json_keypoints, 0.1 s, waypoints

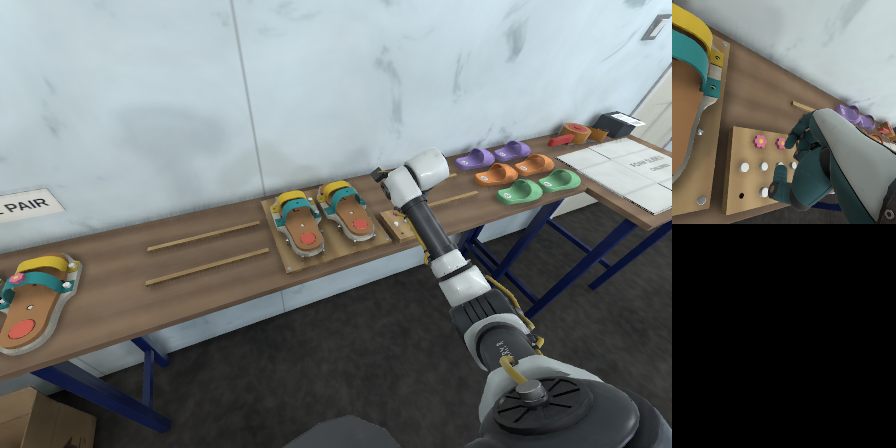R 519 -538 64, -8 -11 -99, 81 -59 0, 13, tips 17 27 106, 17 67 108, 7 43 74, -10 40 66, -21 39 59. Base. Head -30 40. Camera 112 -47 583, 60 -38 -71, -49 -87 4
{"arm": {"points": [528.7, -525.1, 183.0, 505.8, -528.4, 64.1, 532.5, -547.8, 64.0], "thumb": [17.4, 27.1, 106.2], "index": [17.2, 66.9, 107.8], "middle": [6.7, 43.4, 74.0], "ring": [-9.6, 39.9, 66.2], "little": [-21.3, 38.7, 59.3]}, "base": [0.0, 0.0, 0.000], "head": [-0.518, 0.698]}

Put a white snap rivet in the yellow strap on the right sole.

{"arm": {"points": [522.9, -532.7, 148.8, 500.1, -536.4, 29.9, 527.4, -555.6, 29.9], "thumb": [17.2, 26.2, 106.9], "index": [16.9, 67.0, 107.8], "middle": [6.7, 43.3, 73.5], "ring": [-9.7, 40.5, 65.4], "little": [-21.1, 38.6, 59.3]}, "base": [-0.1, 0.1, 0.000], "head": [-0.515, 0.699]}
